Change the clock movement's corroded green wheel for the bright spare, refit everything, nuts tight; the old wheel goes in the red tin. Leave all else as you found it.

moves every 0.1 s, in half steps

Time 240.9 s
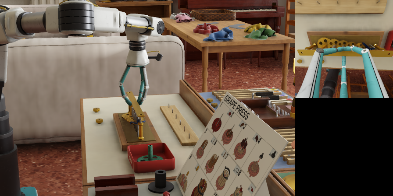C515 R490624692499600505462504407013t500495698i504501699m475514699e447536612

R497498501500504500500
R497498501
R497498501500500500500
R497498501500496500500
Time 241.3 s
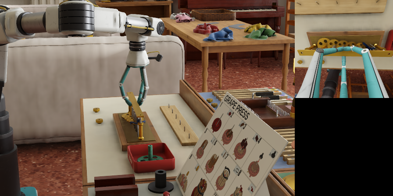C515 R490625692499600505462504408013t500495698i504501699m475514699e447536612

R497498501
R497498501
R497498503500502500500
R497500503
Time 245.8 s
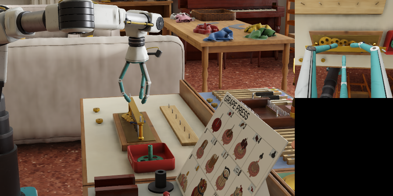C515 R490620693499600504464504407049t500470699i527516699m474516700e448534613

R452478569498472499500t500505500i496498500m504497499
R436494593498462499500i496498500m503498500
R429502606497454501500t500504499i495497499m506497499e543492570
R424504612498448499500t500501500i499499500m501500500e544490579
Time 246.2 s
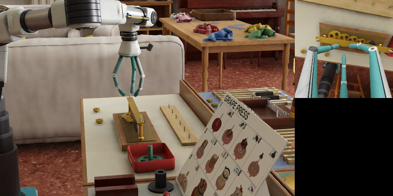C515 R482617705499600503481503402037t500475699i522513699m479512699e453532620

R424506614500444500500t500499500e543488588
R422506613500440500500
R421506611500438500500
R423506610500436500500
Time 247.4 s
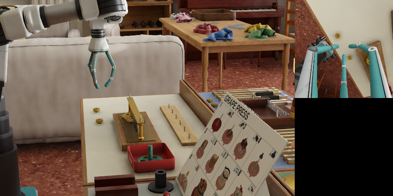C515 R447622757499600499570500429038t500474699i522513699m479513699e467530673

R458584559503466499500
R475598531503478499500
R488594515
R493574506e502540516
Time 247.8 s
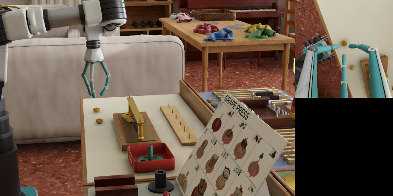C515 R442636764500600500580500440038t500474699i522513699m479513699e467538683

R497554503500498500500
R497534501
hold
R497508501
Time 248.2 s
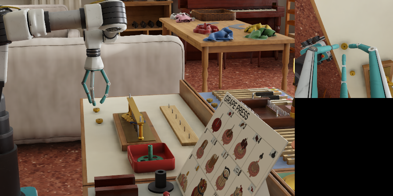C515 R442643765500600500581500441038t500474699i522513699m479513699e468542684

R497502501
hold
hold
R499510502
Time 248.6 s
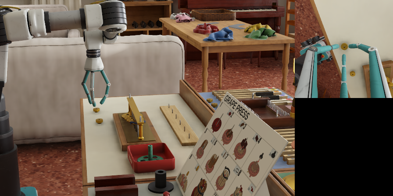C515 R442644765500600500581500441038t500474699i522513699m479513699e468542684

R500522504
R502534505
R500538504
R499532504
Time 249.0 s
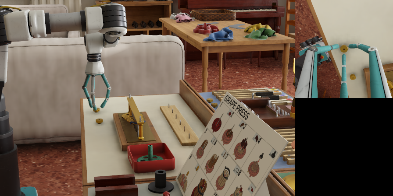C515 R443649765500600500581500441038t500474699i522513699m479513699e468545685

R499522502
R499512502
hold
hold
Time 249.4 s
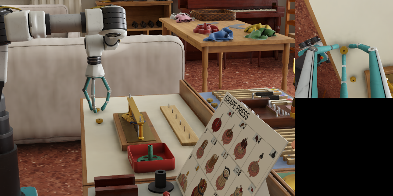C515 R443651765500600500581500441038t500474699i522513699m479513699e468547686

Rt500502500i498499500m501499500
Rt500504500i496498500m503498500
Rt500504500
Rt500504500i496498500m503498500
Rt500504500i496498500m503498500
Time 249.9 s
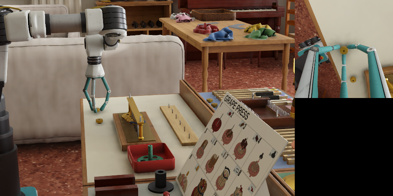C515 R443651765500600500581500441029t500479699i518510699m481511699e468547686

Rt500504500i496498500m503498500
Rt500504500i496498500m504498500
Rt500501499i498499499m502499499
Rt500505498i493495497m507496497
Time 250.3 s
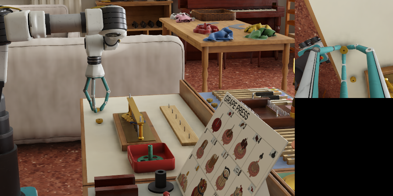C515 R443651765500600500581500441024t500482699i515509699m483510699e468547686

Rt500509497i488492495m512493495
Rt500510497i487492495m513492496
Rm512493496
hold
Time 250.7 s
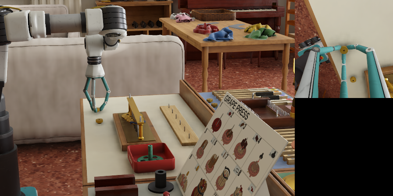C515 R443651765500600500581500441022t500483699i515508699m485509699e468547686

Ri486493495
hold
hold
R497488501
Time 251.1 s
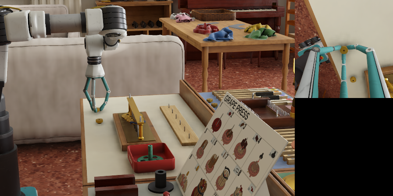C515 R443651765500600500581500441022t500483698i515509699m485509699e468547686

R497478501
R498464499500496500500
R501456496500492500500
R514444486500478500500
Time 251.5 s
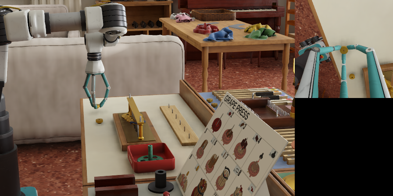C515 R443646765500600500582500443022t500483698i515509699m485509699e468545685

R530434473500464500500
R546430458500448500500
R560430446500436500500e501462419
R566434440498426499500i487492495m512495496
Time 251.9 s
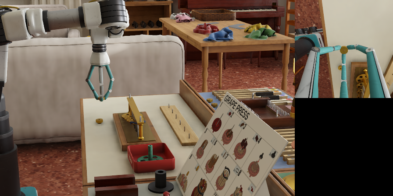C515 R451636758500600501595500468022t500483698i515509699m485509699e468539676

R569434439498420499500
R566438440498416499500
R565438442500414500500
R565440442500412500500
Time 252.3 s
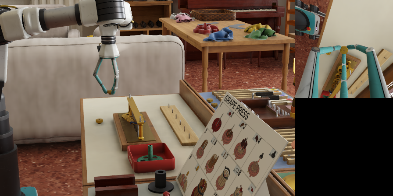C515 R461626749500600500599500512022t500483698i515509699m485509699e467535663

R566438440500412500500
R566436440500414500500
R569438439498416499500e486484432
R568446441498424499500e485486439
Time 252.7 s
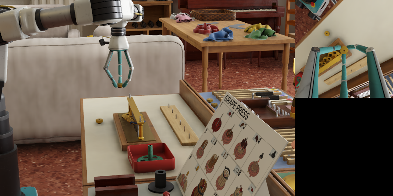C515 R472617739500600501584500555022t500483698i515509699m485509699e465533652

R563460443498434499500
R550490455500446500500
R536518467500458500500
R520534482500470500500
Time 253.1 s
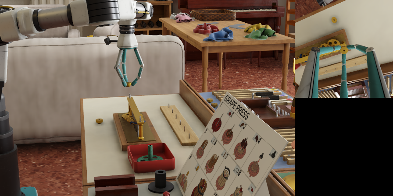C515 R480616732499600501564500577022t500483698i515509699m485509699e464533645

R510536491498482499500
R501526498
R498516499
hold
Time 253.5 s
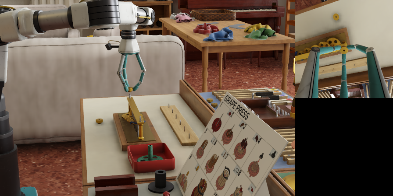C515 R481620731499600500560500580022t500483698i515509699m485509699e464536644

R497502501501500498500
hold
hold
hold
R499498502
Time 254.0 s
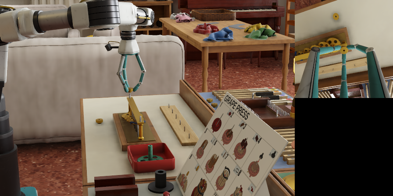C515 R481621731500600500560500580022t500483698i515509699m485509699e464536644

R499500502i485493495m511493496
R499504502
R499508504
R497510503
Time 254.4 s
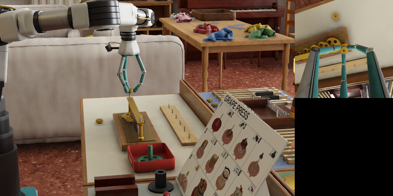C515 R481622731500600500560500580022t500483698i514509699m484508699e464536644

R497510501
R497510501
Ri487492495m513495496
hold
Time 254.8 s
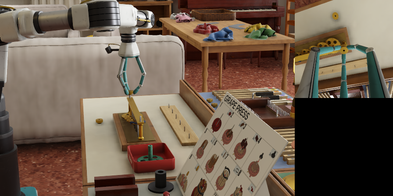C515 R481623731500600500560500580022t500483698i515509699m485509699e464537645

hold
hold
R497506501
R497514501
R497516501
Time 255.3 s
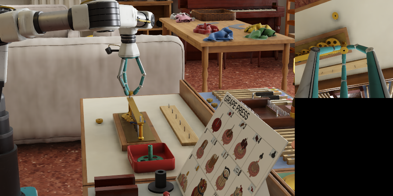C515 R481624731500600500560500580022t500483698i515508699m485509699e464538645

R499512502
R499506502
hold
hold
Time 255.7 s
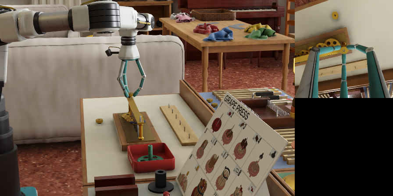C515 R481626731500600500560500580022t500483699i515508699m485509699e465539645

R499500502500544500500e499496497
R499500502500590500500
R499500502500626500500i485494495m511494497
R499502502500642500500e499492502
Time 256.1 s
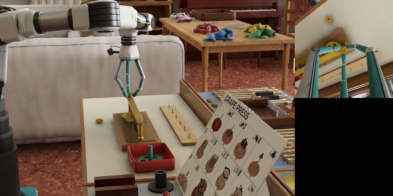C515 R481626731500600500584500555022t500482699i515508699m485509699e464538645

R499500502500648500500
R499500502500652500500
R499500502500652500500
R499502502500652500500e499492502
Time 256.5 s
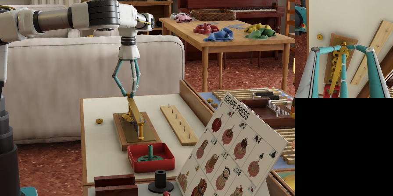C515 R481626731500600500598500478022t500482699i515508699m485508699e464537645

R499502502500652500500
R499500502500652500500
R499500502500652500500
R499502502500652500500e499492502
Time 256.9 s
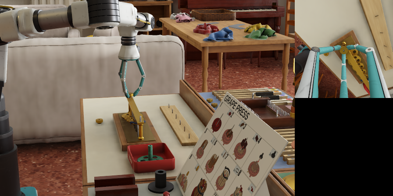C515 R481626731500600500552500414022t500483699i514508699m484509699e464535645

R499502502498652499500m512493495
R499500502498652499500
R499500502500652500500e499488504
R498500499500652500500
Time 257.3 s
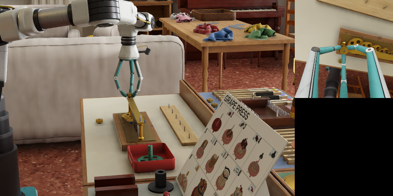C515 R481626731500600500474500404022t500483698i514509699m484509699e464533646

R498500499500652500500
R497500501500652500500
R497500501500650500500e499488504
R497500501500650500500t501508498i487492495m513494496
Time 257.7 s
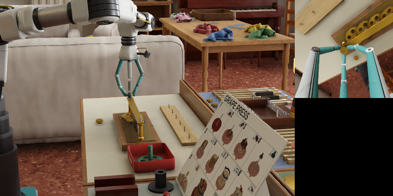C515 R481626731500600500412500453022t500483698i514509699m484509699e464531647

R497500501500650500500
R497500501500650500500e498484506
R497500501500650500500
R499500502498652499500
